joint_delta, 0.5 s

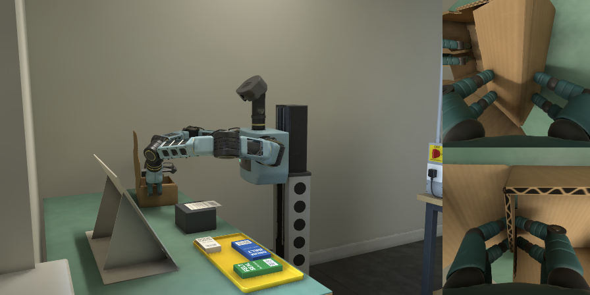R joints 94 35 -92 94 -96 83 145, 534 -116 22, 20 2 -98, -9 100 0, 0, tips 18 -10 128, 19 4 125, -19 5 124, -19 -8 125. L joints 108 41 -111 87 -51 59 129, 537 90 62, 4 -54 -84, -6 84 -54, 51, tips 19 30 114, 19 -37 119, -19 -37 119, -19 31 115. Torso joints 536. Base. Camera 590 1737 456, -20 -97 -13, -98 21 -1

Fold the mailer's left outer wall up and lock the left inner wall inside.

R495498498493501497495500t500508497i500492496m500486492r500515491 L543386434460422566593485t500495498i500510496m500510496r500492497 B500500500
